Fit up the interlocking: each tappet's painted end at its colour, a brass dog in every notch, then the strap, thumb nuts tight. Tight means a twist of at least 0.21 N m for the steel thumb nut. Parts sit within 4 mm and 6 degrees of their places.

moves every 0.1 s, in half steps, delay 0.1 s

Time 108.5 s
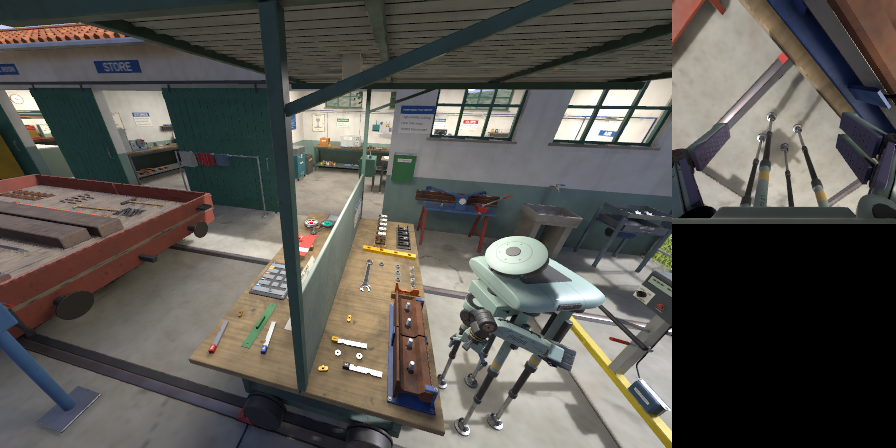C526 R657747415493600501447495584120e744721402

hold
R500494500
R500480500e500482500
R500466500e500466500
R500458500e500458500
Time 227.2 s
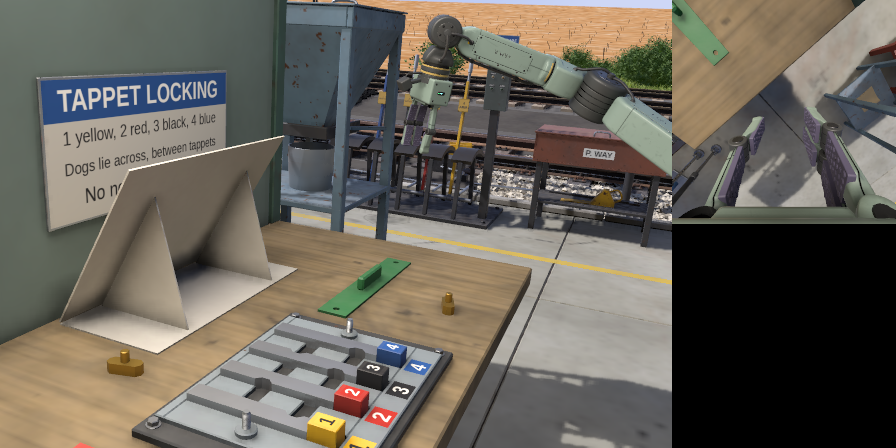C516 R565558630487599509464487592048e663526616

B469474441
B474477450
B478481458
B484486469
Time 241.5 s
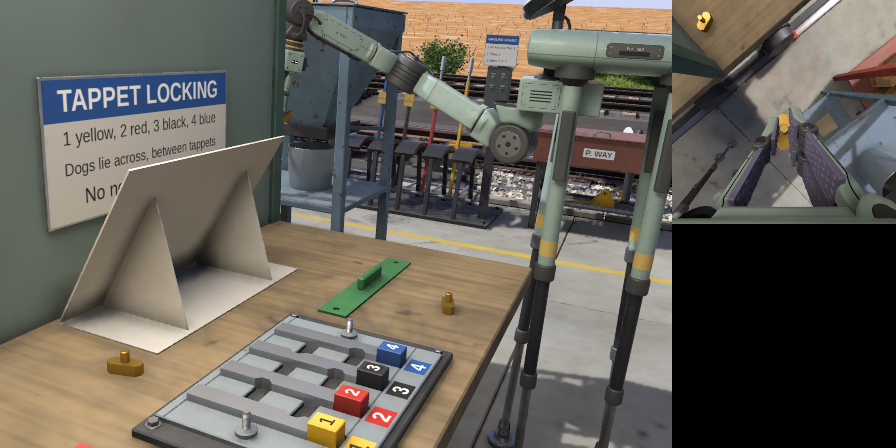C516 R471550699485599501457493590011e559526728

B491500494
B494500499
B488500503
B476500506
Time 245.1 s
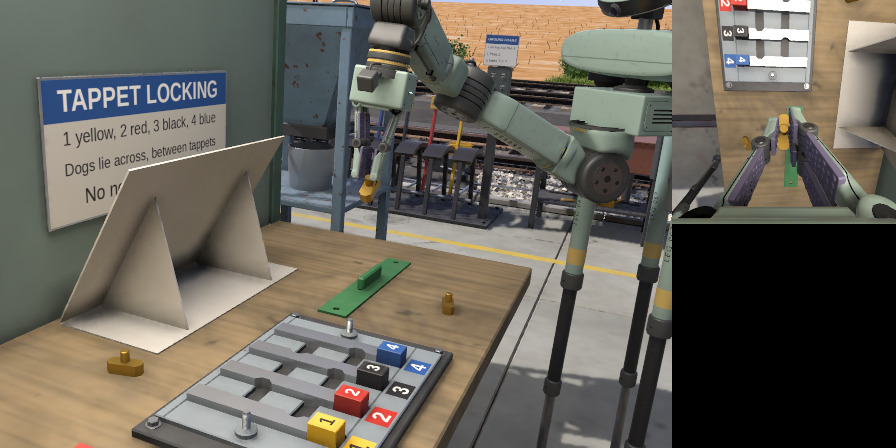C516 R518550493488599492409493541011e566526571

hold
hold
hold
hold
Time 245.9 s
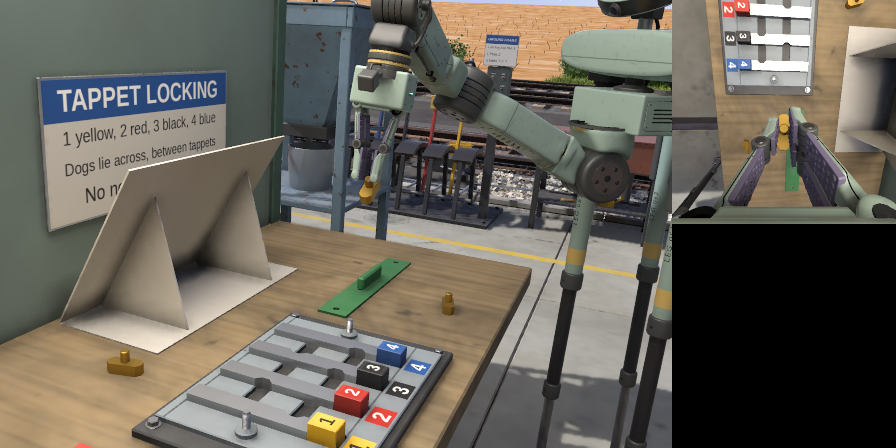C516 R517552491487598487409493542011e565527571

R480550423471500509500
R477558409466500511500
R477560401464498513500
R477562396462498514500
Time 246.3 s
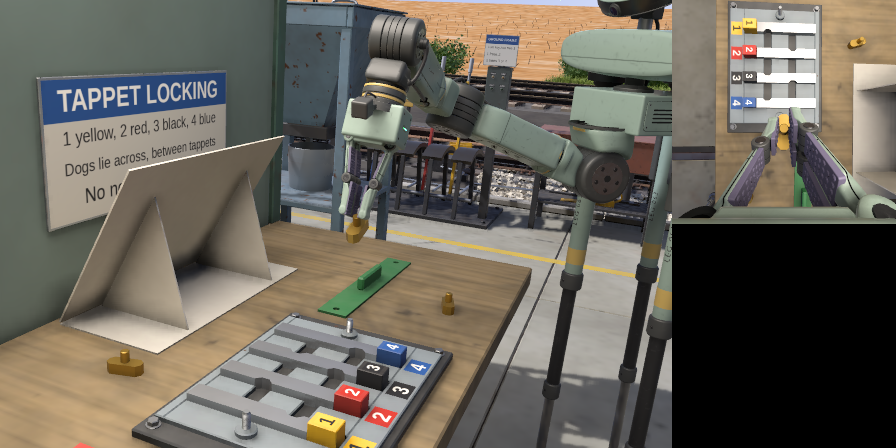C516 R512565472479591465410496542011e561537571

R481562395462500514500
R484562397462500514500
R487562402464500513500
R489562424471500509500
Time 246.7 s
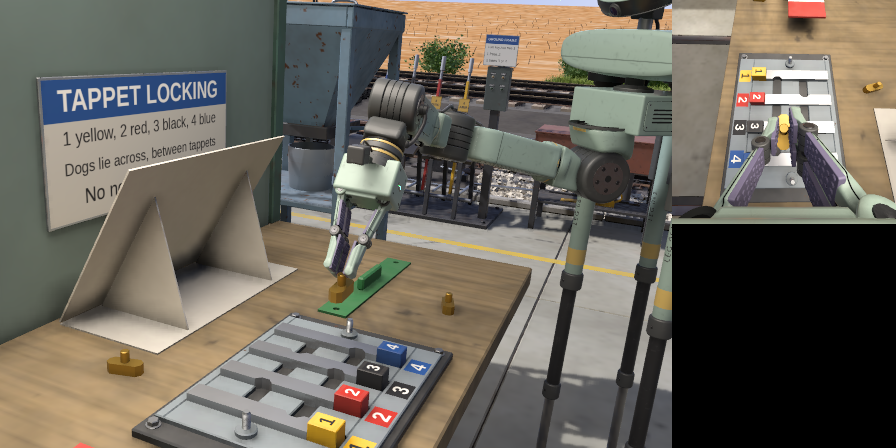C516 R508578450472577443410499543011e559550567

R494564444479498507500
R496558468
R498552486494500501500
R500542498
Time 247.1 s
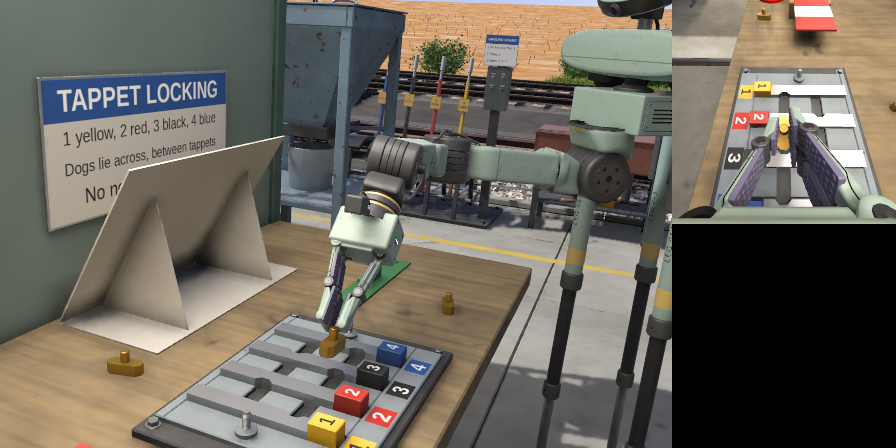C516 R507591441470570435409500542011e559559565

R500534500
R500520500
hold
hold
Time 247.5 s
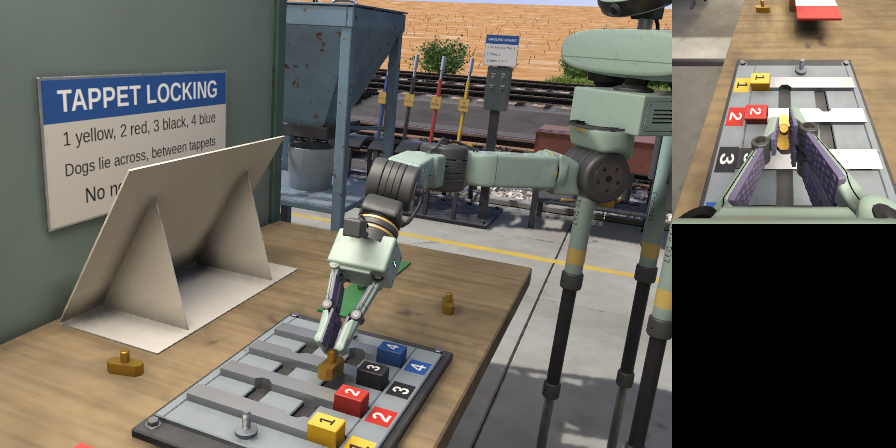C516 R507596441470569435409500543011e558562565

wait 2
R499500502
R499502504
R499506504
R500506502
R502506500
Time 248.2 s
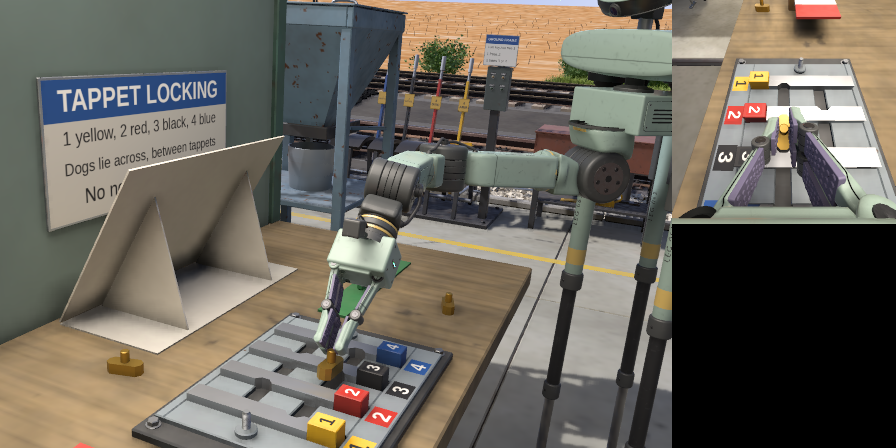C516 R507597442470569435410500543011e558562566

R502506500
R500506502
R501504504
hold
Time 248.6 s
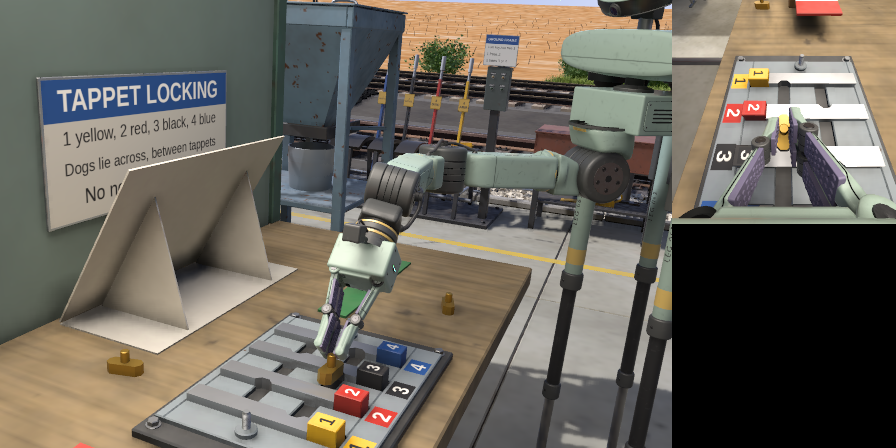C516 R507598442470569435410500543011e558563567

R502502501502500500500
R500506500504500499500
R500508498507500496500
R497508497509500496500
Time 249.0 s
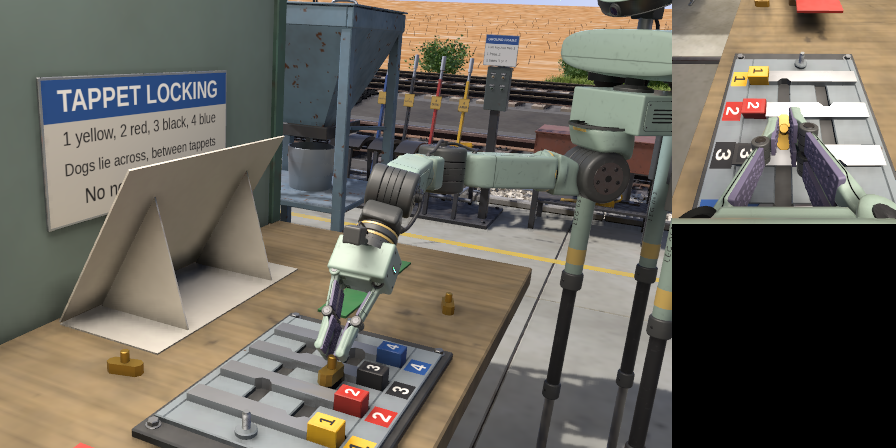C516 R507599442470571436409500542011e558563565

R497508497509500496500
R499508496508500498500
R500510498
R500508500
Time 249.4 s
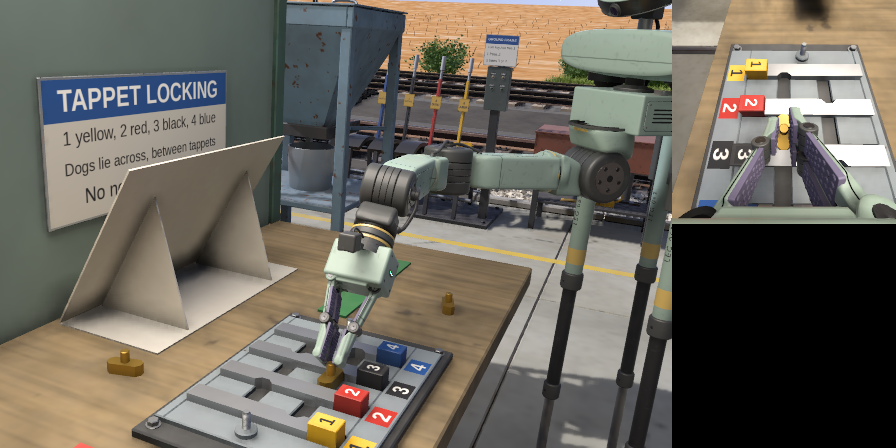C516 R507601441472576441409500542011e560562560

hold
hold
R500502500500500498510
hold
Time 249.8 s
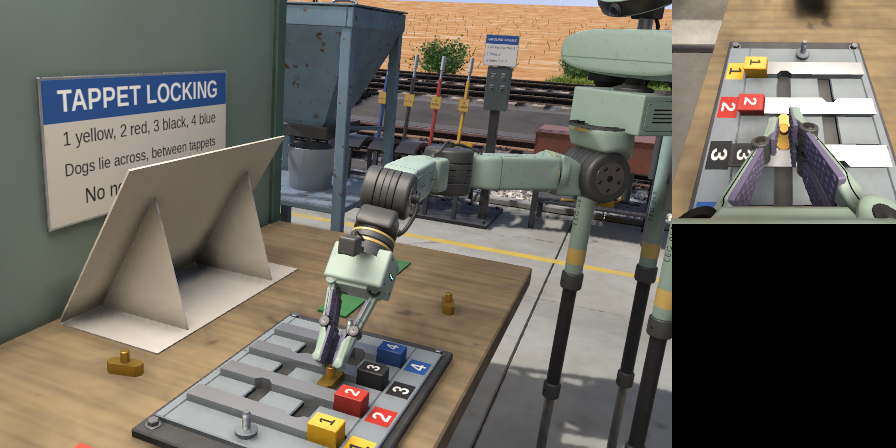C516 R507602441472575441409500542011e560563561

R500502500500500500500
hold
hold
hold
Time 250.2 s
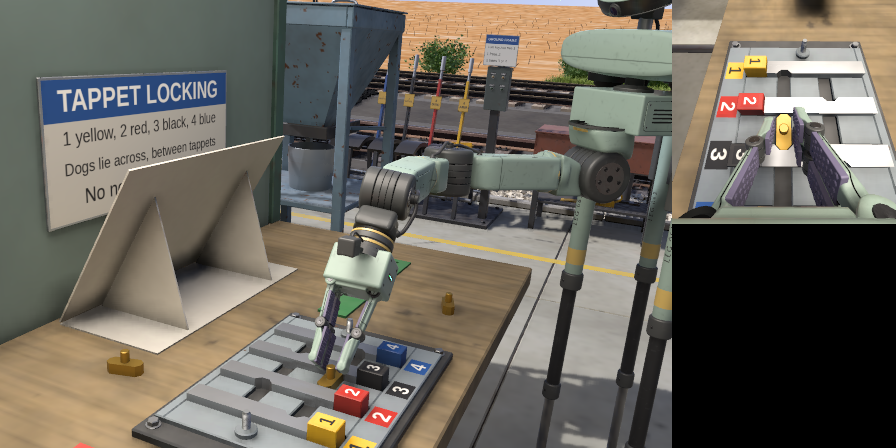C516 R507602441472575440409500542022e560563561

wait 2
R500480500
R501458504
R511438520502502500500
R523428542504504499500
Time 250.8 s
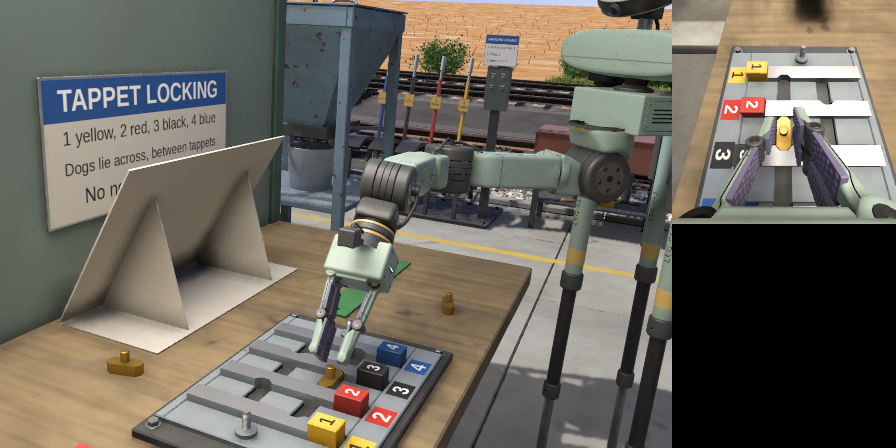C516 R507596442472575441410500543022e559558562

R537436565503506497500
R548448583505508497500
R553460592505510497500
R553466594505510497526
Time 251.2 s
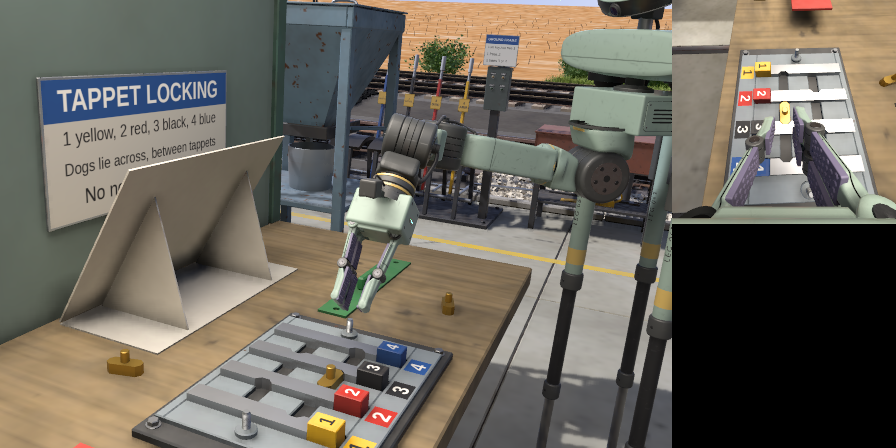C516 R516583457470577444412500548022e556549580

R553470594507508496500
R552474588507508494500
R540482568505506495500
R526490545503504497500
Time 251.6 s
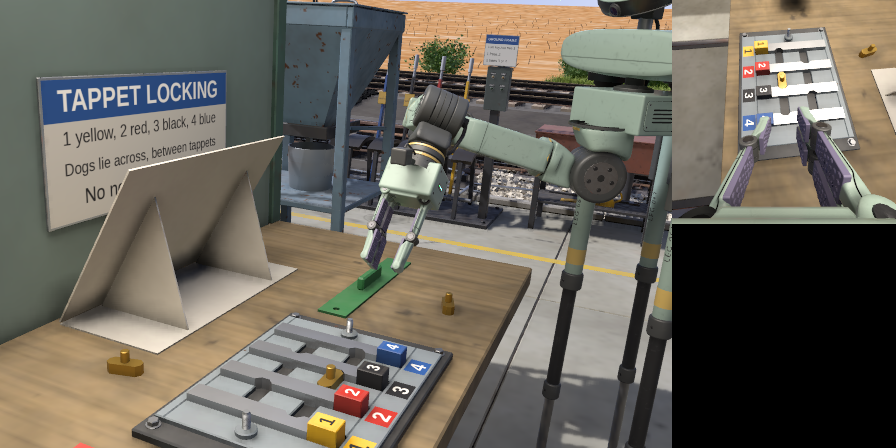C516 R527577476468580449416500554040e557542597

R512496522
hold
R500500500502500500500
hold
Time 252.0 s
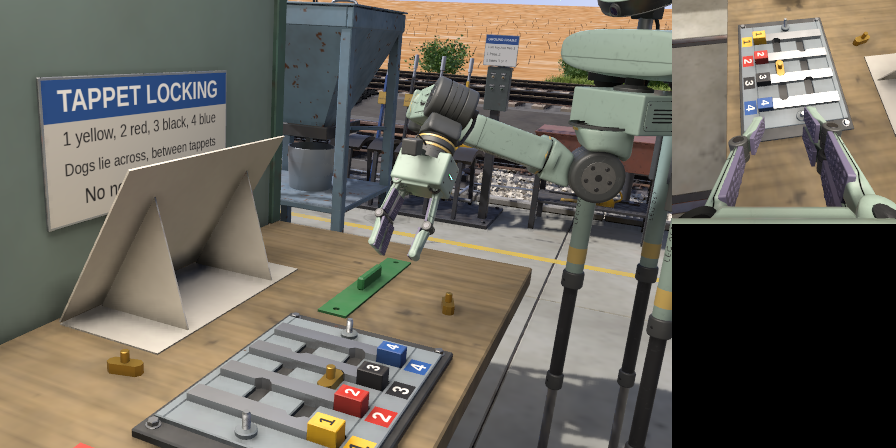C516 R529576481468581450416500555048e558541600

B499499499
B496497493
B490491483
B482485470
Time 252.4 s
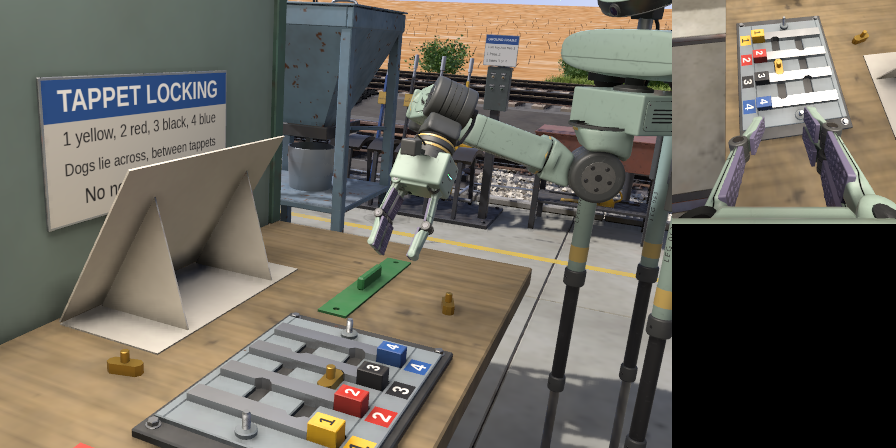C516 R528576484467581452417499556048e559541605

B475479458
B469474447
B464470439
B460468433
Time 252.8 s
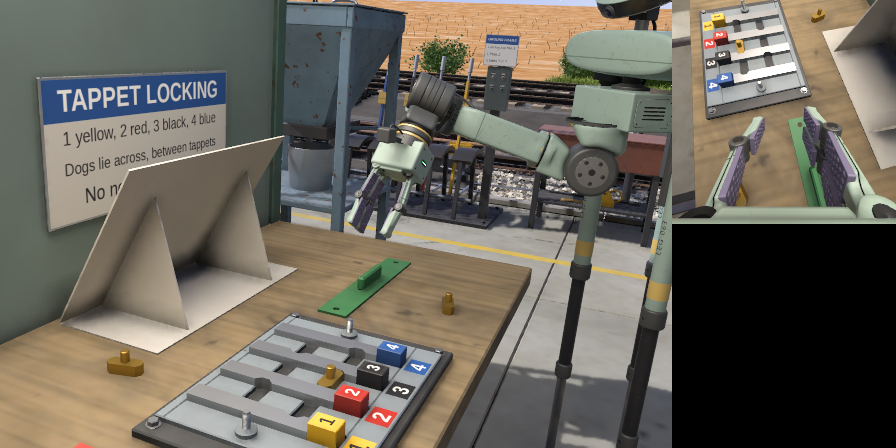C516 R520576522461581457426499567048e568541641

B457467429
B456465426
B456465426
B458467430
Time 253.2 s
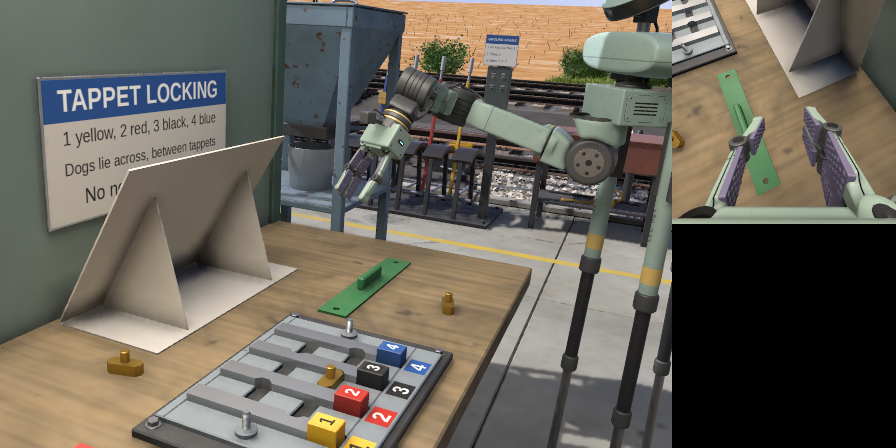C516 R517576582452581466441500581048e590541688

B461469435
B466473443
R500502498 B472477452
B479482463
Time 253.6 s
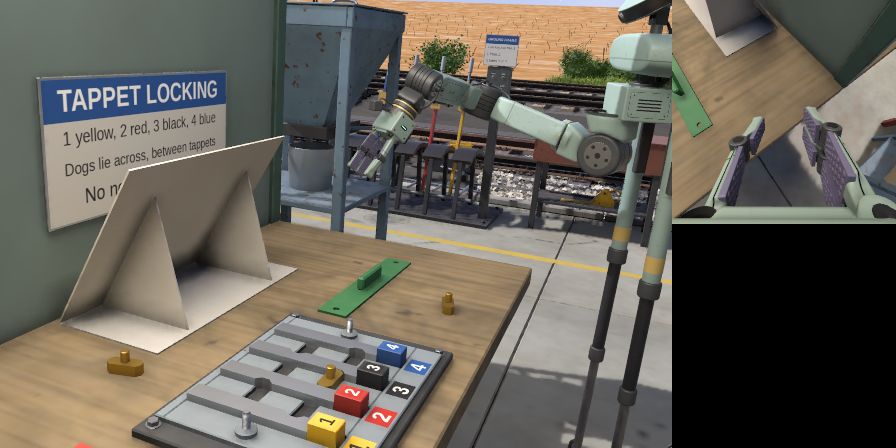C516 R526575634447581475458500591048e616541723

B486487474
B493494487
B501501495
B511507495
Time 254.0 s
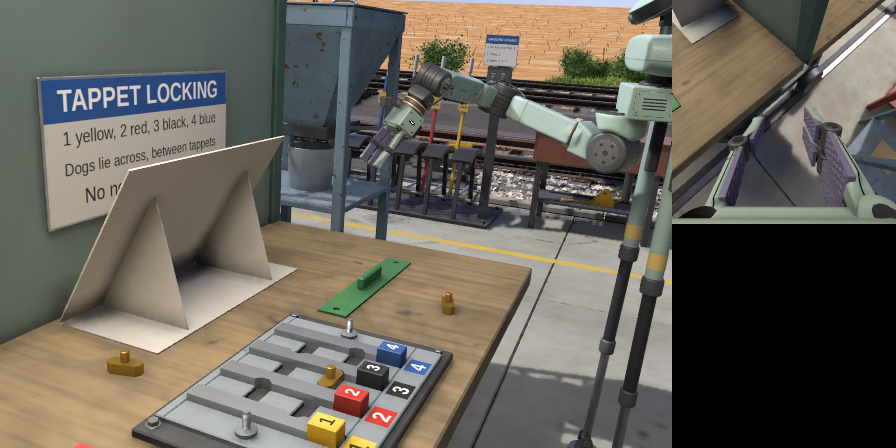C516 R531575652445581479464500593048e624541731

B521512489
B531517482
B539521477
B547526473
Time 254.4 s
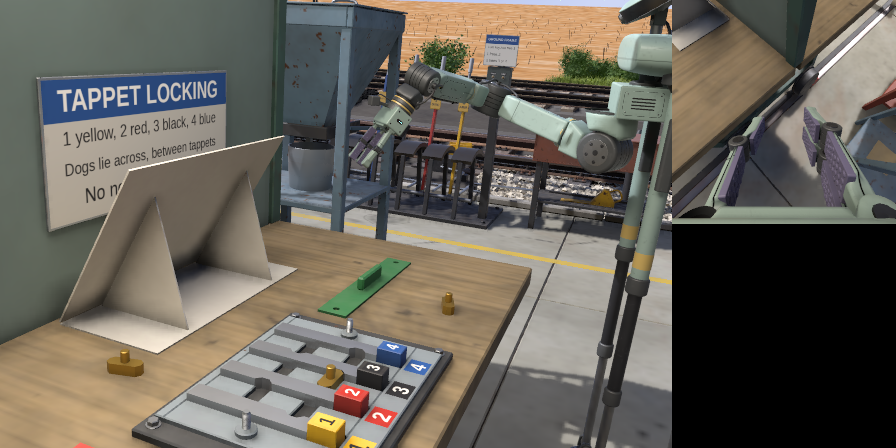C516 R520575657444581481468500595048e613541734

B551528470
B555530468
B557531467
B557531466
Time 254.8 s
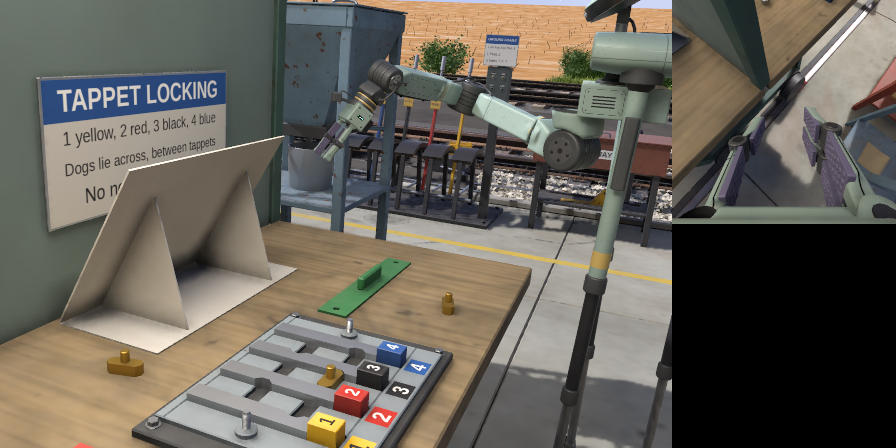C516 R495575672443581487477500597048e594541740

B554530468
B549527472
B544524475
B535520479
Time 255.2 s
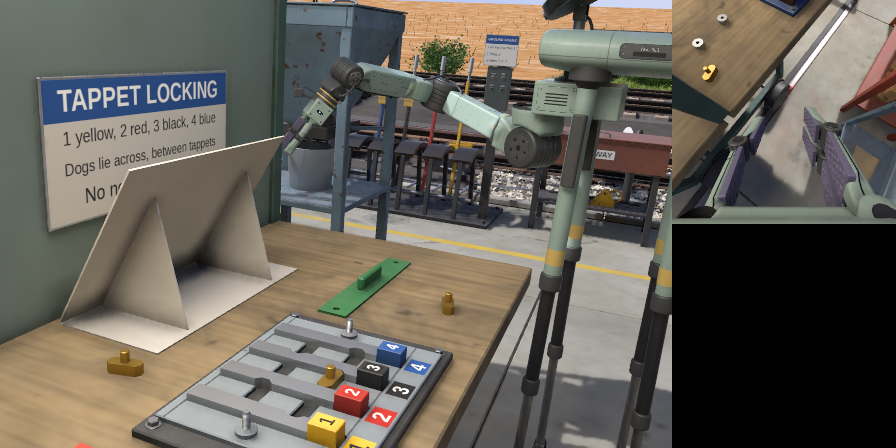C516 R471576689442581492486500599048e577541747

B526515484
B516509490
hold
hold
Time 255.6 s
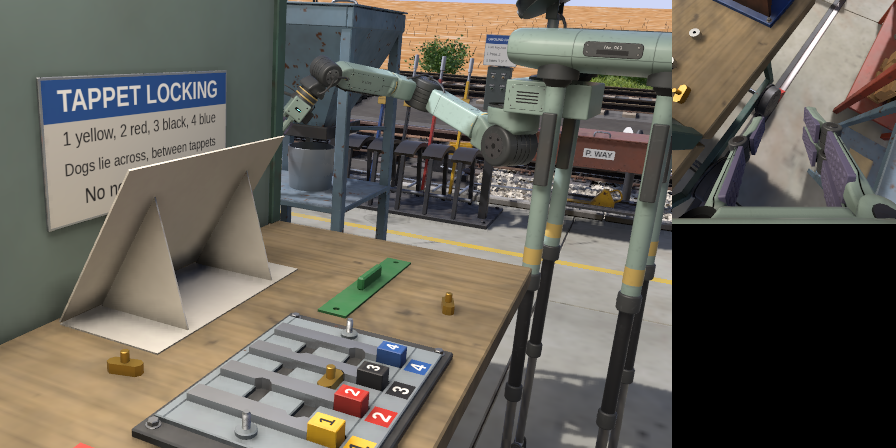C516 R461576698442581494490500600048e571541751

hold
hold
hold
hold
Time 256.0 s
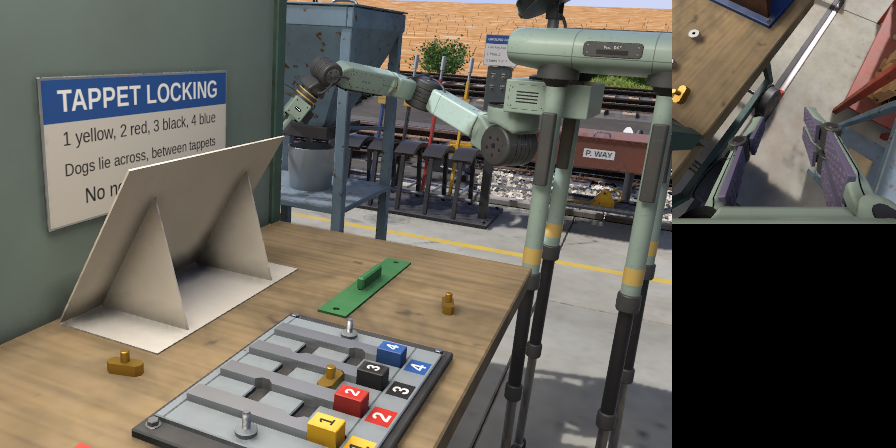C516 R462576698442581494490500600048e572541751

hold
R495502489501494498500
R490506476501486496500
R483508459502478493500
